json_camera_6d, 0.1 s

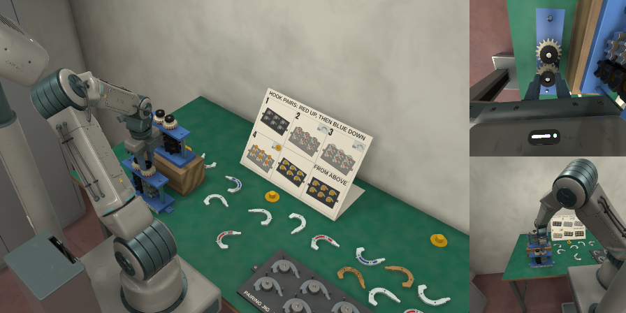R -284 22 1479, 1 75 66, 57 -55 62, 27. Base. Camera 1971, -1 -75 -66
{"arm": {"position": [-0.284, 0.022, 1.479], "rotation": [-0.824, -0.368, 0.430, 0.566, -0.547, 0.617], "gripper": 0.027}, "base": [0.000, 0.000, 0.000]}

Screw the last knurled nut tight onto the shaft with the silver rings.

{"arm": {"position": [-0.283, 0.022, 1.479], "rotation": [-0.508, -0.564, 0.651, 0.861, -0.341, 0.376], "gripper": 0.023}, "base": [0.000, 0.000, 0.000]}
